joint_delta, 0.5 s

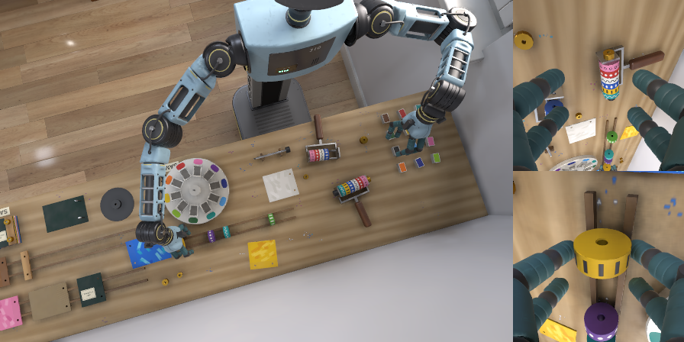R joints 57 60 -51 48 -93 71 -21, 569 -537 38, 32 17 -93, -94 1 -33, 39, tips 19 -24 131, 19 31 131, -19 35 131, -19 -36 131. L joints 40 74 -24 126 -93 86 42, 443 258 201, 33 -26 -91, 94 1 34, 54, tips 19 35 131, 19 -35 131, -19 -35 131, -19 35 131. Torso joints 673. Base. Camera 515 -253 1164, -12 4 -99, 27 96 0

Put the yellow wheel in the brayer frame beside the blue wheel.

R497605507768499546701485t500507498i500490498m500500500r500500500 L500500500500500500500501t500501500i500500500m500500500r500501500 B500500500
